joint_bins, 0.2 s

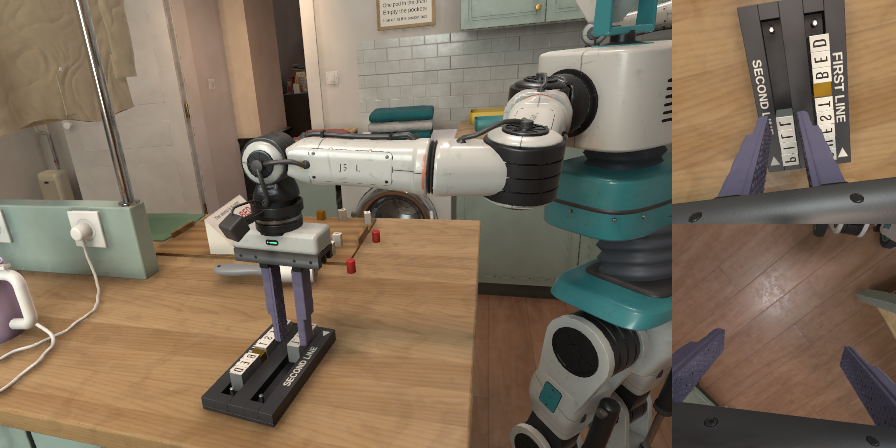R joints -18 122 24 116 -61 79 -145, 374 -343 174, 0 0 -100, 0 100 0, 128. L joints 97 132 -91 86 85 -94 -96, 50 716 58, 0 0 -100, 77 64 0, 30. Torso joints 397. Base. Camera -518 904 433, 85 -41 -34, -46 -89 -8

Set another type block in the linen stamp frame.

129 129 129 127 130 130 127 255 125 139 135 160 132 122 162 59 124 128 128 128
